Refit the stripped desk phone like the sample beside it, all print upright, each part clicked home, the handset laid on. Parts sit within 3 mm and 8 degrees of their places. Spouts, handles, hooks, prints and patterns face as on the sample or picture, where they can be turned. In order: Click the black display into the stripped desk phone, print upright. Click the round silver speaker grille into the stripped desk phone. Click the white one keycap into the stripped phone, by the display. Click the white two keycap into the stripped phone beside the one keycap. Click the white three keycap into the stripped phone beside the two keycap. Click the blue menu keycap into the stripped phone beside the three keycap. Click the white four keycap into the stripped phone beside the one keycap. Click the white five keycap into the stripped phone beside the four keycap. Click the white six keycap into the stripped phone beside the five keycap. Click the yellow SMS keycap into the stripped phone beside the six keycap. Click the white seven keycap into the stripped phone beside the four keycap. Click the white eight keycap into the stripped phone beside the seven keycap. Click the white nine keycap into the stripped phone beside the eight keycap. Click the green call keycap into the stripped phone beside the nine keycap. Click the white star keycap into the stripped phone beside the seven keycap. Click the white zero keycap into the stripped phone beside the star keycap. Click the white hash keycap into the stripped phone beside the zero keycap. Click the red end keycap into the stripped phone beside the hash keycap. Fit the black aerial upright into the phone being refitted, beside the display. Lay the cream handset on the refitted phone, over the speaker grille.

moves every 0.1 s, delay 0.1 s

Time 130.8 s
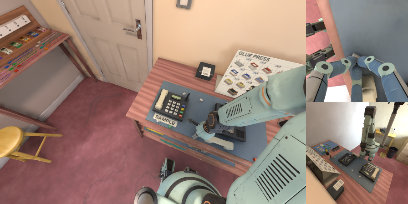C561 R564670289500600500589500546006t500489647i508505648m489506648e561522270

Rt500511495i488493492m514493492
R500499500
R500492500
R501483500500499500500
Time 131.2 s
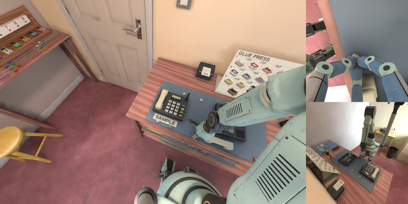C561 R564669289500600500589500546006t500490647i508505647m489506648e561522269

R504472501500493500500
R511467502500486500500
R522475506500473501500
R533488509500460501500
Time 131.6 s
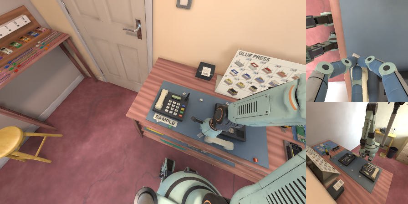C561 R568657290500600500580500560006t500490647i508505647m489506648e559515258

R543497511500453500500
R549500512500450500500
R552500513500449500500
R552500513501449499500
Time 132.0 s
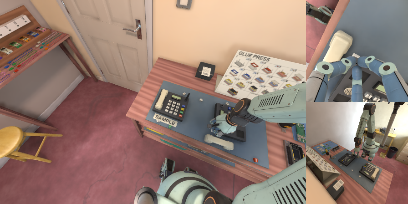C561 R587656295499600500522500598006t500490647i508505647m489506648e566516258

R552500512501449499500
R552500512500448499500
R551500512500449499500
R549500512501450499500
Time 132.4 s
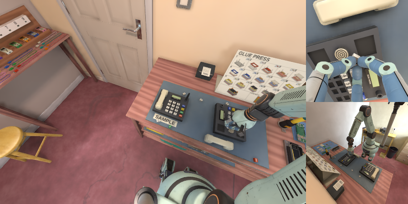C561 R610656300499600500448500585006t500490647i508505647m489507648e576521261

R540501510501455499500
R530504507500462499500
R518508504500475499500
R508510503500489499500
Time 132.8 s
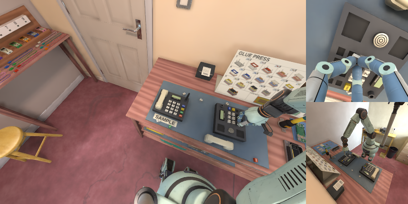C561 R626657304500600500408500539006t500490647i508505647m489506648e585527264

R503507501500496499500
hold
hold
hold
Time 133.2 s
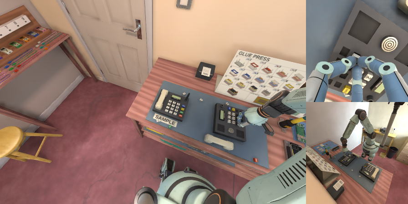C561 R628659304500600500406500534006t500490647i508505647m489507648e587529266

R499502501500499500500
R498503502500498500500
R499504502
R500505501
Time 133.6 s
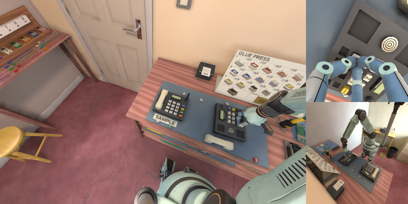C561 R627660305500600500405500532006t500490647i508505647m489507648e587529266

R500505500
R500506500
R500510500
R500513500
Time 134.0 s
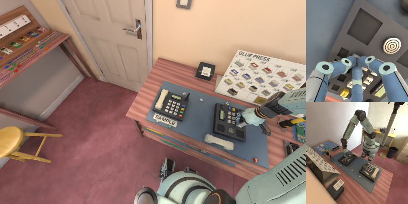C561 R627662305501600500405501532006t500490647i508505647m489507648e588531267

R500515500
hold
R499507500
R499501500
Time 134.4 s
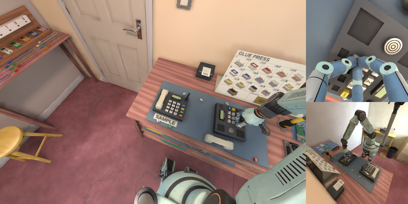C561 R628663305501600500405501532006t500490647i508506647m489507648e589531268

R499499499
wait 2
R500499500
R500498500t500510495i488492493m513492492
R500491500t500504497i494496495m507495495
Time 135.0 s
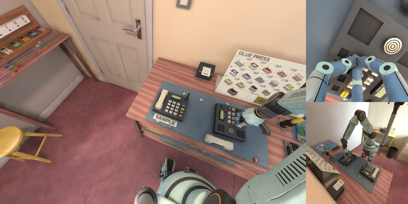C561 R627663305501600500405501532006t500490647i508506647m489507648e588531267

R500482500500501500500t500493499i505502498m497501498
R500478502500506500500t500486500i513506499m490505499
R500481505500514500500t500485501i515508502m488507501
R501490512500527500500i511506501
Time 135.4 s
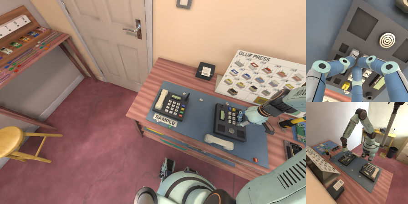C561 R627656305500600500407500536012t500485646i511506645m488507646e586528265

R502497519500540500500
R502501526500547500500i502501500m498501500
R503500531500549500500
R503500535500550500500
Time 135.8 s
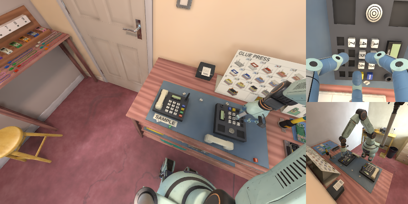C561 R628654313501600500438500579033t500475647i522512646m479512647e585529267

R503500537500550500500
R503500538501550500500
R503501537501551500500
R502505534500551500500
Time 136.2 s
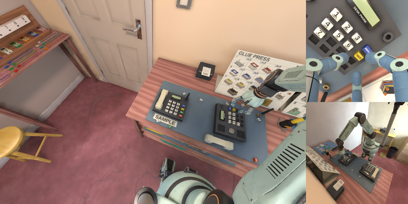C561 R629654329500600500509500600034t500475647i522512647m478513647e587536275

R502511529500549500500
R502522523501545500500
R502530516501538500500
R501526509500524500500
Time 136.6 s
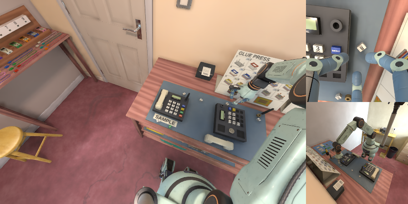C561 R630659342500600500573500568034t500475647i522512647m478513647e589547283

R500517505500512500500
R500508502
hold
hold
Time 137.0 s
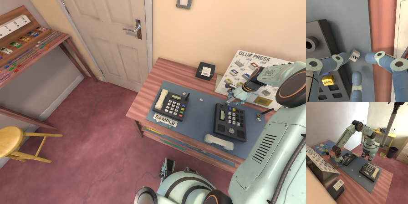C561 R630667345500600500587501549034t500475647i522512647m478513647e590553286

hold
R500505500500502500500t500506500i496498500m505497500
R500508500500503500500
R500507500500502499500t500506500i496498500
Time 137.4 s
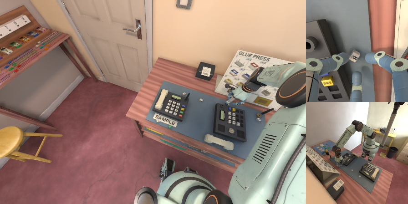C561 R630668345500600500588500548032t500476647i521512647m479512647e590554287

R500504500t500506500i495498500m505497500
R500503500t500506500i496498500m505497500
Rt500506500i496497500m505497500
Rt500506500i496497500m505497500
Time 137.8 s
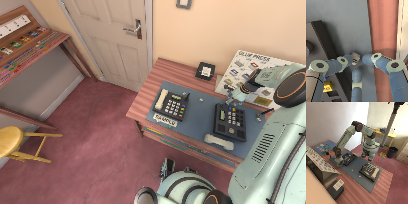C561 R630670345500600500589500546018t500485647i516510647m485509647e591555287

Rt500506500i496497500m505497500
Rt500506500i495498500m505497500
Rt500506500i495498500m506497500
Rt500501499i499500499m506497499
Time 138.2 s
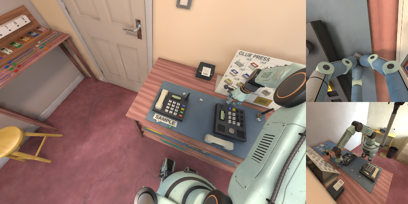C561 R630670345501600500589500546006t500492647i512507647m490506647e591555287

Rt500504498i496498498m505497497
Rt500507496i491495495m508495494
R500501500t500511495i487492493m511493492
Rt500511494i486492492m512493492
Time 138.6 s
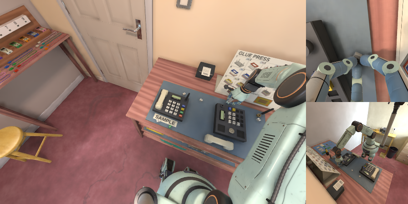C561 R630670345501600500589500546006t500492647i513508648m492505648e590555287

hold
R500500500
R500497500
R500493499500499500500
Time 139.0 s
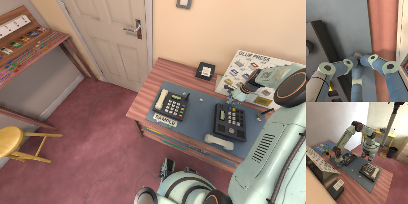C561 R630670345500600500589500546006t500493647i512508648m491505647e590555287

R500485498500494500500
R500478496500486500500
R500475491500473501500
R500475485500460501500
